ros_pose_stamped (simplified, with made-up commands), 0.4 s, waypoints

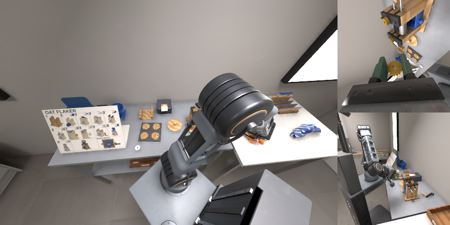R 68 -348 263, 83 -16 -54, -45 38 -81, 33. Base. Head -44 49. Camera -5 112 742, 47 -46 -76, -70 -72 0
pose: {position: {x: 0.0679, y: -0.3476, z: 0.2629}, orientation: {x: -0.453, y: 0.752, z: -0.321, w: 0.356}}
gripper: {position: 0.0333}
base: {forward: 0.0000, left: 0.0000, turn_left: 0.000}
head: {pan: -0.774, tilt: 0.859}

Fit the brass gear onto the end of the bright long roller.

pose: {position: {x: 0.0770, y: -0.4583, z: 0.1624}, orientation: {x: -0.458, y: 0.748, z: -0.318, w: 0.360}}
gripper: {position: 0.0007}
base: {forward: 0.0001, left: 0.0000, turn_left: 0.000}
